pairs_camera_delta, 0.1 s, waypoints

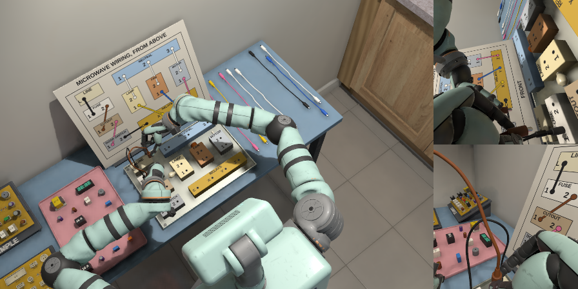R -216 25 1306, -19 90 38, -94 -28 20, 1, tips 13 29 104, 13 49 106, 6 38 54. L -214 97 1265, -54 16 83, -32 87 -37, 0, tips 14 -31 104, 13 -51 105, 6 -37 53. Base. Camera 1289, -6 -47 -88

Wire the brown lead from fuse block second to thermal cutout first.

R: position x=+9 y=+43 z=+44 rotation rx=+0.5 ry=-0.1 rz=-0.2 grip=-1 thumb thumb_x=+1 thumb_y=+7 thumb_z=-2 index index_x=+1 index_y=-8 index_z=-3 middle middle_x=+0 middle_y=+0 middle_z=+0 | L: position x=+6 y=+43 z=+43 rotation rx=-0.3 ry=+0.3 rz=-0.1 grip=-1 thumb thumb_x=+1 thumb_y=-10 thumb_z=-3 index index_x=+1 index_y=+10 index_z=-3 middle middle_x=+0 middle_y=+0 middle_z=+1 | base forward=+0 left=+1 turn_left=+0.0
